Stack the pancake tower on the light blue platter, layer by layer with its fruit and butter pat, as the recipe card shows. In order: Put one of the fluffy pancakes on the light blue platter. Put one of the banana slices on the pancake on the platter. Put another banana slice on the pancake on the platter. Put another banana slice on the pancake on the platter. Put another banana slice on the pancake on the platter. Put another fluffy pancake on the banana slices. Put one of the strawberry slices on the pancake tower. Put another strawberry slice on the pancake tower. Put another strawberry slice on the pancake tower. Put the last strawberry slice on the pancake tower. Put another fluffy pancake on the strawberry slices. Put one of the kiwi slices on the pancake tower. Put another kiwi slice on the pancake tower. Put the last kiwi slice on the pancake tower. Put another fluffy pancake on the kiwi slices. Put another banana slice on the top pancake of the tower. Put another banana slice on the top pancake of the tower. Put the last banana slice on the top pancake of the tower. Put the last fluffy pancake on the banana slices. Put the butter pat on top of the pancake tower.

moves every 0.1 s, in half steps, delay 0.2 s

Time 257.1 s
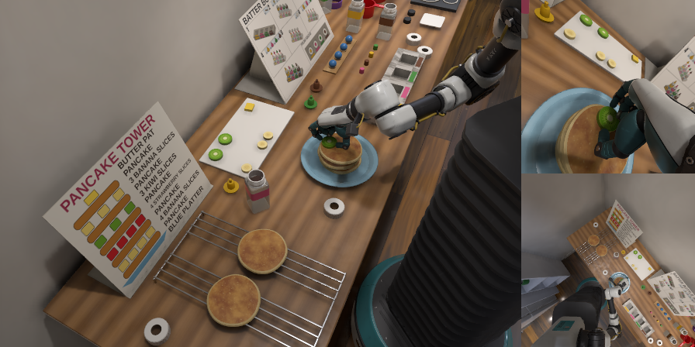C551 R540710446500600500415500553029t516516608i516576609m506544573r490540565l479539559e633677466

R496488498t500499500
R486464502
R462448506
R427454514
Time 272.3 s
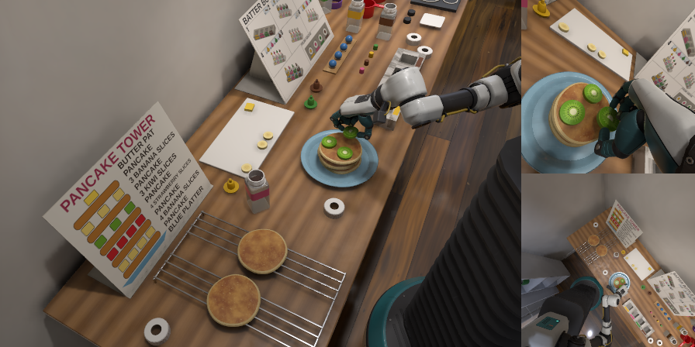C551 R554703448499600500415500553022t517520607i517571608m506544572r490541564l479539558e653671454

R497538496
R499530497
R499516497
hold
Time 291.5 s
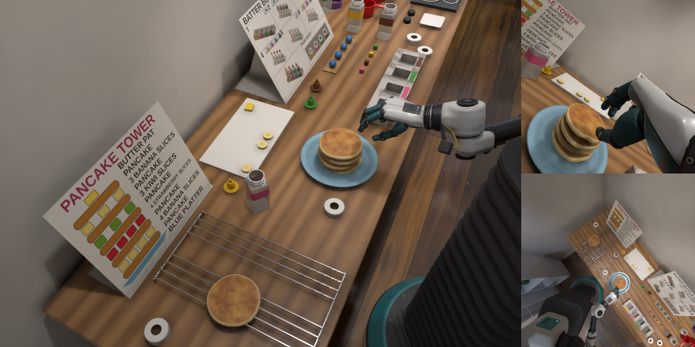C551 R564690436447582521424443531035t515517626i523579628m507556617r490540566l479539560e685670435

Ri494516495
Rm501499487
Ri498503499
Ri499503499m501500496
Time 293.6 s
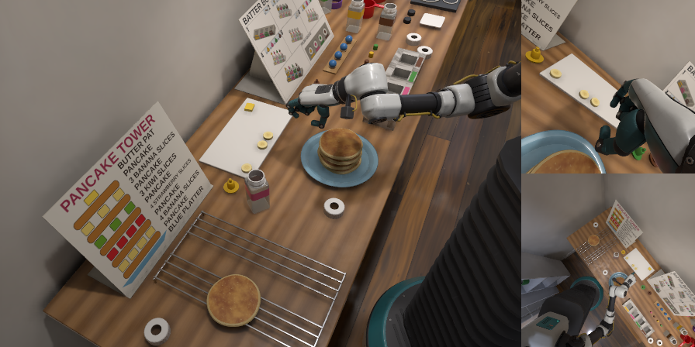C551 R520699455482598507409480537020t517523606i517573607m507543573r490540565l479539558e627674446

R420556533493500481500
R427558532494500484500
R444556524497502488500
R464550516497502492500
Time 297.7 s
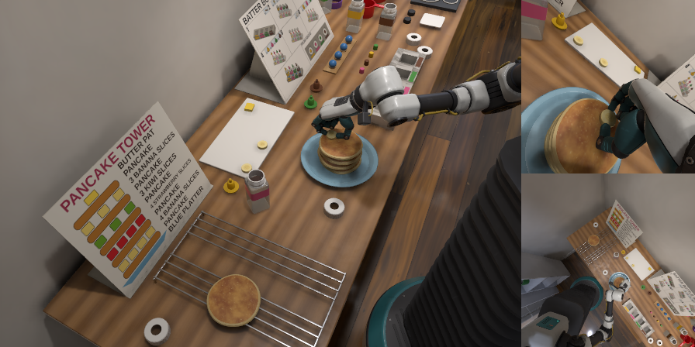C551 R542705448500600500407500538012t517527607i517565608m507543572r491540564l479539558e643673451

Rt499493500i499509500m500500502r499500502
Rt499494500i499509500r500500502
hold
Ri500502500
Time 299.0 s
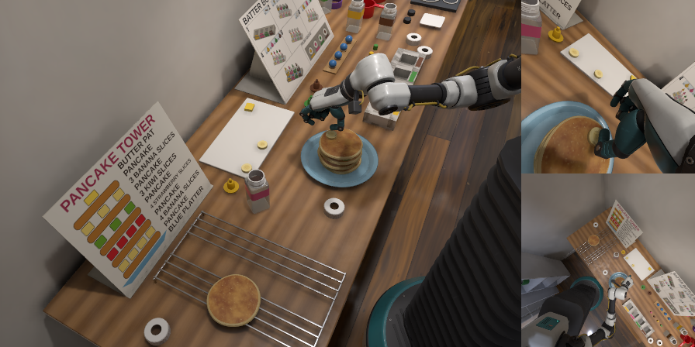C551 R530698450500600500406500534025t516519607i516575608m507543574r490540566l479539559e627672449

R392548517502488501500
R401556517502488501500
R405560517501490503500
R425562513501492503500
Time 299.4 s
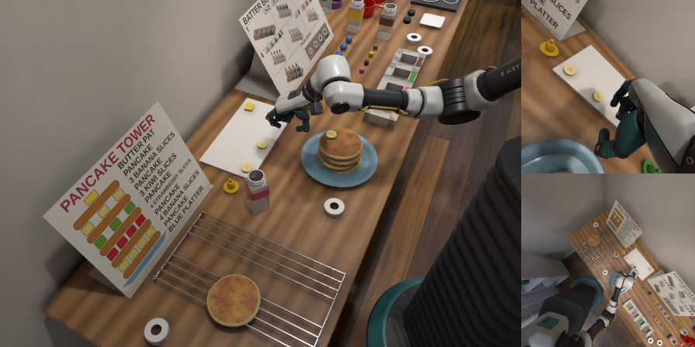C551 R508706454501600500403501526025t516519607i516575608m507543574r490540566l479539559e608671438

R447560508
R474542503
hold
hold
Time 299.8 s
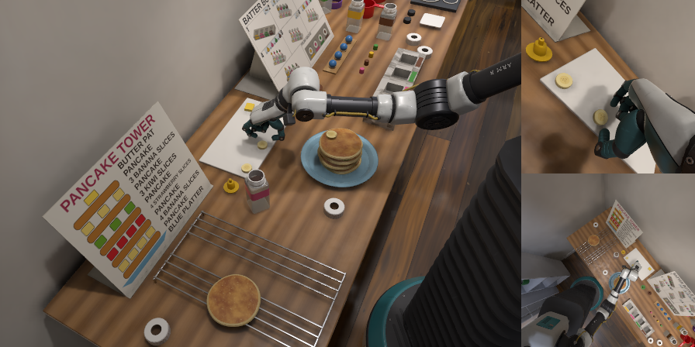C551 R494717456501600500402501522025t516519607i516575608m507543574r490540566l479539559e595665431

R504498497502498501500
hold
R501498498
hold
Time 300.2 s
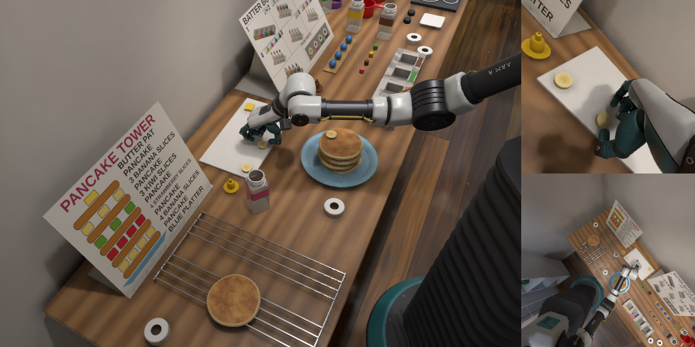C551 R494719456500600500402500521025t516519607i516575608m507543574r490540566l479539559e595665431

R503502499t501505500i501495500
R504518500499502502500
R504528500i500495500
R505522498t500501500i500495500
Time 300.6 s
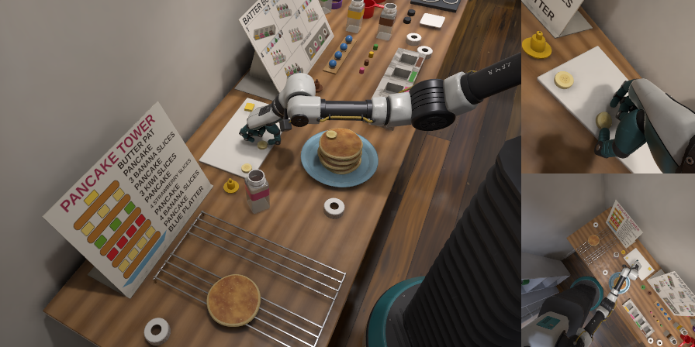C551 R494720456500600500402500521020t517523607i517571608m507543574r490540566l479539559e595665431

Rt500501500i500495500
Rt500502500i501495500
Rt500503500i500495500
Rt500504500i500495500
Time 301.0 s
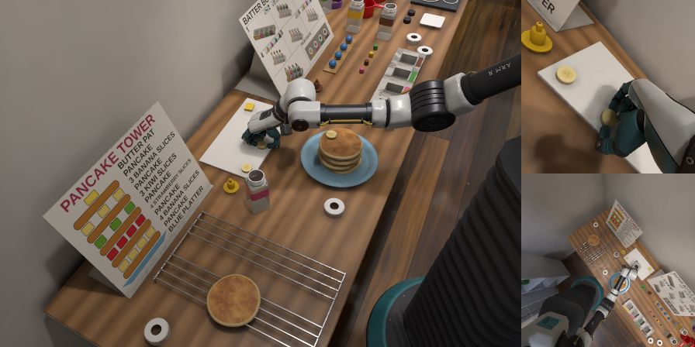C551 R494723456500600500402500522016t517524607i517567608m507543574r490540566l479539559e595665430

R503498499t501505500i501495500
Rt500503500i500499500
R507488499t500501499i500498499m500500499r500500499
R514462493t500501499l500500499
R528436489500498500500
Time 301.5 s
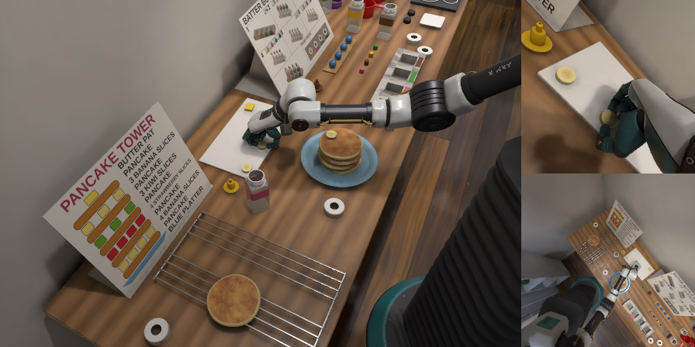C551 R494723456500600500402500522013t517526607i517565608m507543574r490540566l479539559e595665430

R553422477500494500500m500500499r500500499
R579426469500492500500
R595432459500490500500
R603436456498490499500
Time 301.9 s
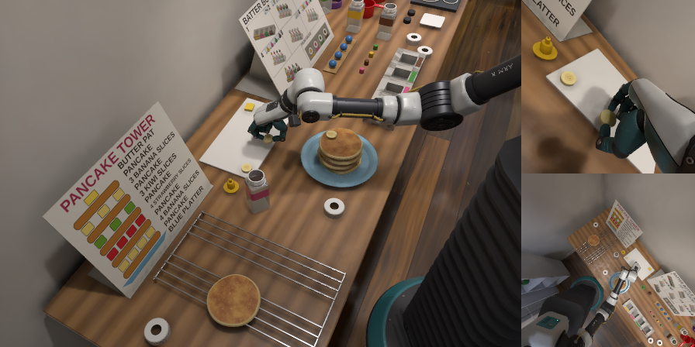C551 R500713454499600500402499520013t517526607i517565608m507543573r490540565l479539558e601669434

R607442452499490497500
R609450452499490497500
R612460452499488497500
R614474452498488499500
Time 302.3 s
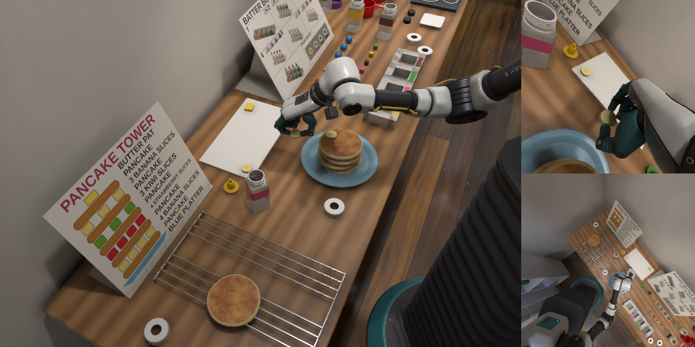C551 R522700445499600501401499513013t517526607i517564608m507543573r490540565l479539558e624674445

R611496453498488499500
R599518454498490499500
R564536468
R530542483
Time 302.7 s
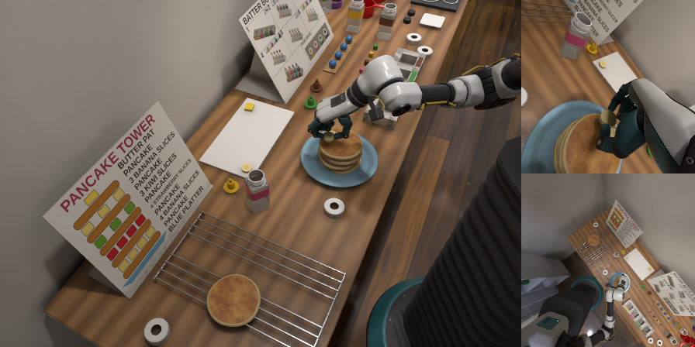C551 R543699437499600500400499506013t517526607i517564608m507543573r490540565l479539558e643671454

R505530494
R499514497
hold
hold
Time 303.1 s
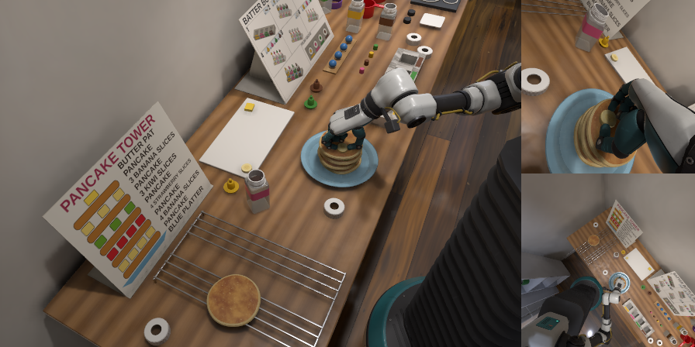C551 R547705435499600500400499505013t517526607i517564608m507543573r490540565l479539558e648673451

hold
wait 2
Rt500499499i500501499
Rt499495500i499507499m500500501r500500501l500500501
Rt499493501i499509499
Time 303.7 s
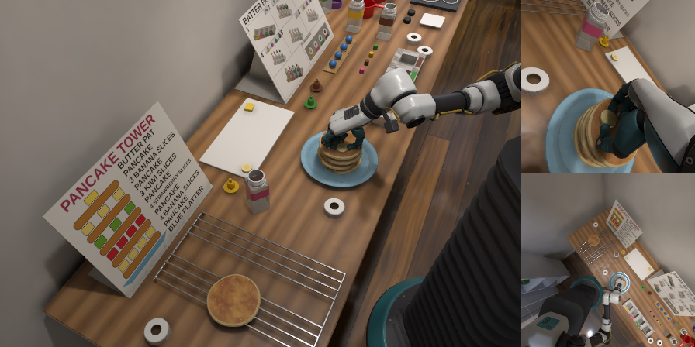C551 R547705435500600500400500505013t517526607i517564608m507543573r490540565l479539558e648673451

Rt499494500i499508500
Rm500500501
Rt500499499
hold
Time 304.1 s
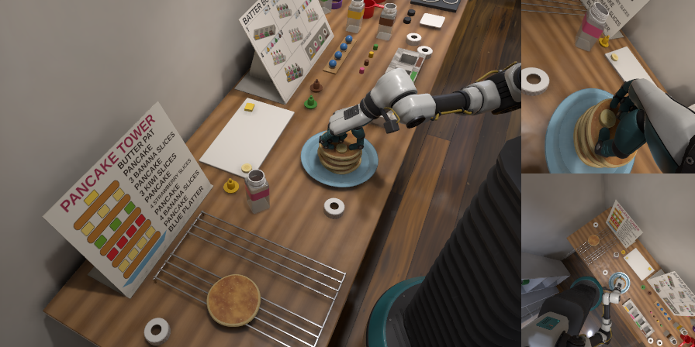C551 R547705435500600500400500505024t516519607i516574607m507543574r490540566l479539559e648673451

R497492496
R486470498500498500500
R466450497500496500500
R429452499500494500500
R397474497501492498500
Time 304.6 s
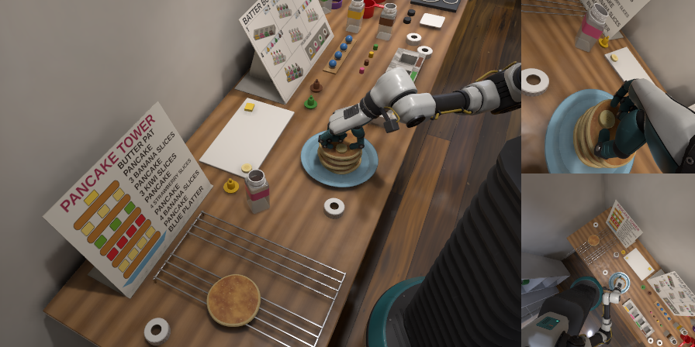C551 R545702435499600500400499504025t516519606i516575608m507543574r490540566l479539559e644672453

R377496497501490498500
R372510494501490498500
R376524496502490501500
R380532496501490503500
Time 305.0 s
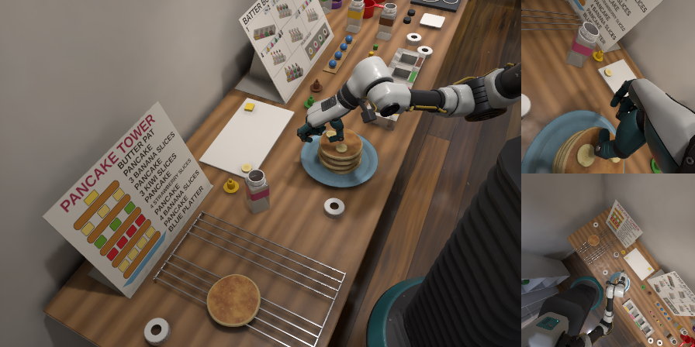C551 R526698435501600500400501499025t516519606i516575608m507543574r490540566l479539559e623676441

R385540498501490503500
R389542500502490501500
R396546499502492501500
R408544498501494503500
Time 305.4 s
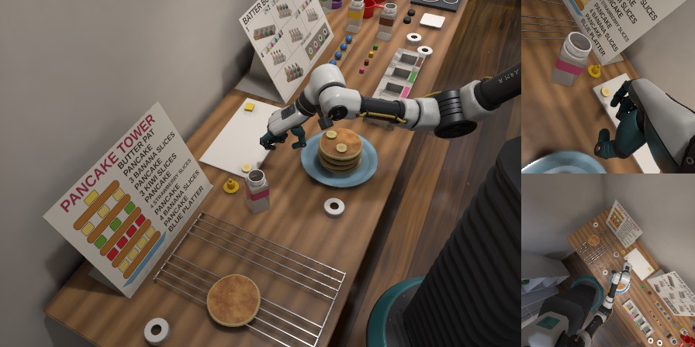C551 R503705434501600499400501492025t516519606i516575608m507543574r490540566l479539559e602671429

R426548498501494503500
R443550499
R464544501
R485524499
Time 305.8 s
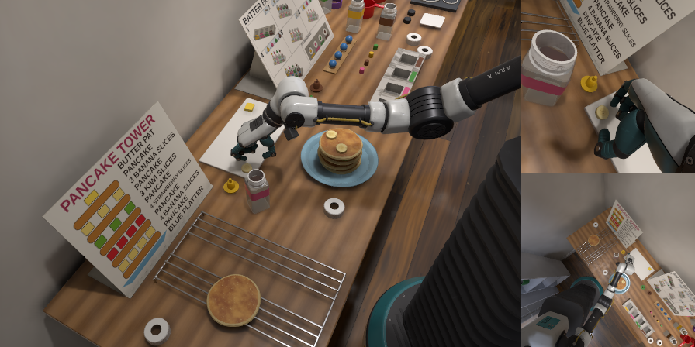C551 R486714434501600499401501487025t516519606i516575608m507543574r490540566l479539559e586660422

hold
R504498500
R504496500502498501500
hold
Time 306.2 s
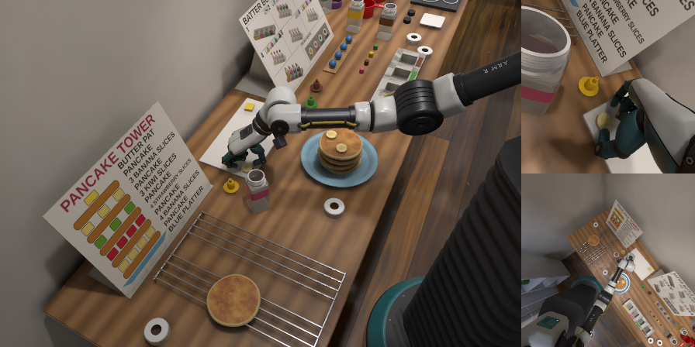C551 R483719434501600500401501487025t516519606i516575608m507543574r490540566l479539559e583657420

hold
R504514500499502502500t501505500i501495500
R506528501
R507528499t500504500i500495500
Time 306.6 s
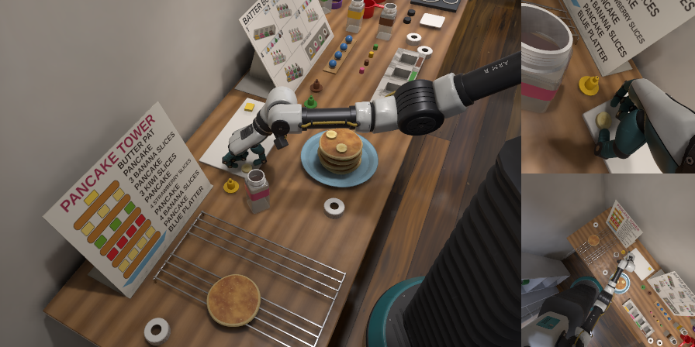C551 R483719434501600500401501486025t516519606i516575608m507543574r490540566l479539559e583657420

Ri500495500
Ri501495500
Rt500502500i500495500
Rt501504500i501495500
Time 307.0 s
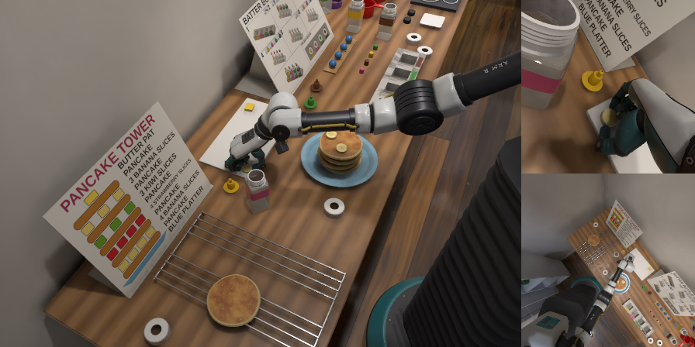C551 R483723434500600500401500487017t517524606i517568607m507543574r490540566l479539559e582656420

Rt501505500
Rt501505500i501495500
R504494500t500501500i500499500
R513470502500504500500t500501499m500500499
R525446503500506500500i500498499r500500499l500500499
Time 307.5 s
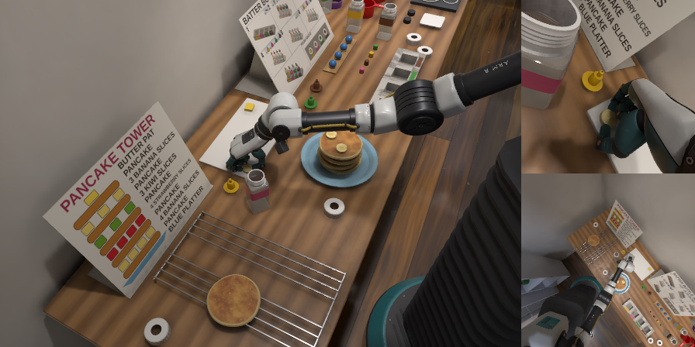C551 R483723434500600500401500487013t517526607i518564608m507543574r490540566l479539559e582656420

R546432506502512501500
R567440508500518500500m500500499
R584448509500522500500
R600450513500526500500
